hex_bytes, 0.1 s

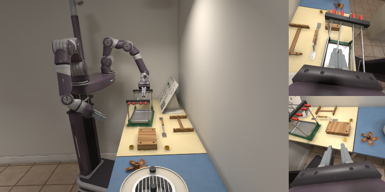R -266 413 922, 72 64 27, 35 0 -94, 26. L -28 423 1357, -8 70 -71, -99 0 12, 4. Base. Camera 631, -2 30 95, 100 5 0

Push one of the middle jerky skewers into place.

800800800800800800B8C7F98077F780E7F7815D7A800800800
